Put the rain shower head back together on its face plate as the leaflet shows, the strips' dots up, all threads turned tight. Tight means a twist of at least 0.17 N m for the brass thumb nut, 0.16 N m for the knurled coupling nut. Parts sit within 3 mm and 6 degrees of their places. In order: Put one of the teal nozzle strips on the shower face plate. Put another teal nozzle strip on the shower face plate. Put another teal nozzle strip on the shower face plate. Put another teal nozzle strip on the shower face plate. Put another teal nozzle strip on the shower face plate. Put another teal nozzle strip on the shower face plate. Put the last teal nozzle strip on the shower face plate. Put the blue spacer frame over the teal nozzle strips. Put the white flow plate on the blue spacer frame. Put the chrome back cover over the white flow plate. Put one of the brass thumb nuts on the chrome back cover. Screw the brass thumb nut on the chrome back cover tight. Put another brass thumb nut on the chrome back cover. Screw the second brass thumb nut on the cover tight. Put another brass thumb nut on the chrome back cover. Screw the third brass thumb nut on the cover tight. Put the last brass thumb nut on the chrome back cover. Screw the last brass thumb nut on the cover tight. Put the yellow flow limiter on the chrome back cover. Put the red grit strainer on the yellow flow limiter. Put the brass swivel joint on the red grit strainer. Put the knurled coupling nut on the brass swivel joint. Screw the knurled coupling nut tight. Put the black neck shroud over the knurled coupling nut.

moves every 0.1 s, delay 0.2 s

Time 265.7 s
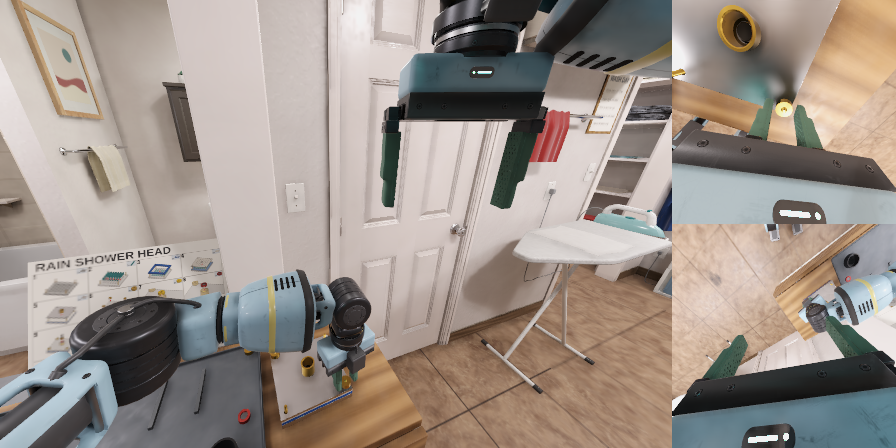C522 R530516309500600500400500504110e588497272 L507622333500600500586500550031e436560302

L451489495500473500500e451490494
L441496494500468500500e445495489
L437501493499466500500e443499484
L438500493499465500500e445499480
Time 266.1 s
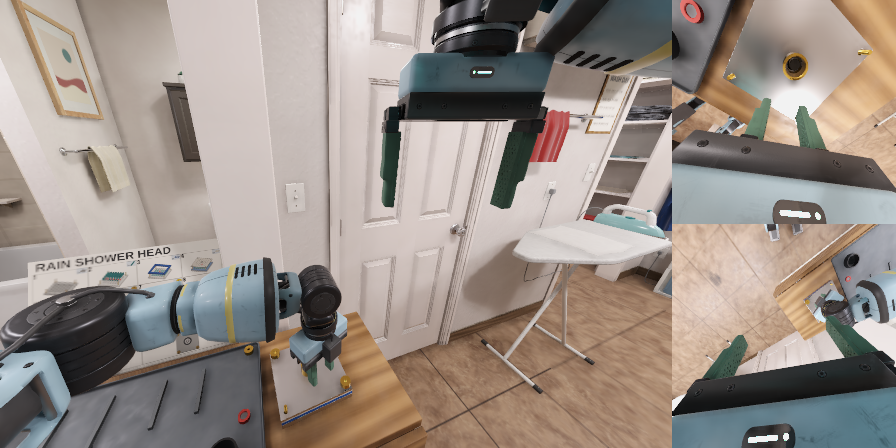C522 R530516309500600500400500504110e588497272 L493616332500600501571499571036e422555301

L438501493499465500500e447500476
L437500494500465500500e451499473
L437500494500465500500e454498470
L438500493499465500500
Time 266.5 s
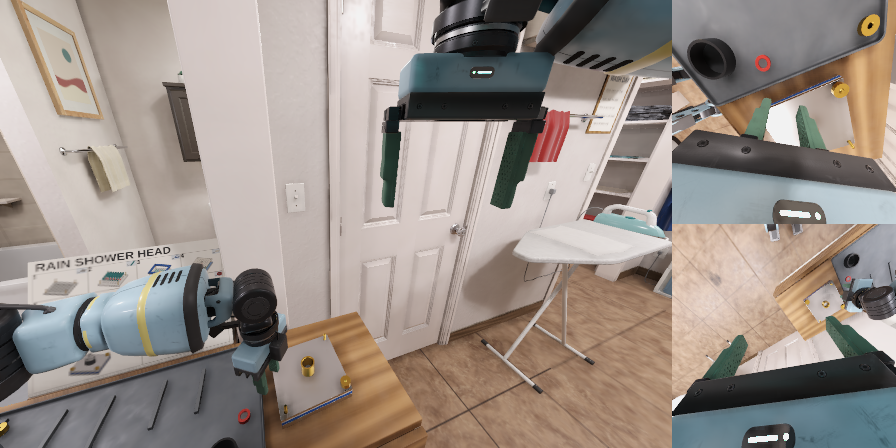C522 R530516309500600500400500504110e588497272 L466616329501600500526499597036e397555293

L438500493499465500500
L438500494499465501500
L438500494500465501500
L438500494500465500500e472496463
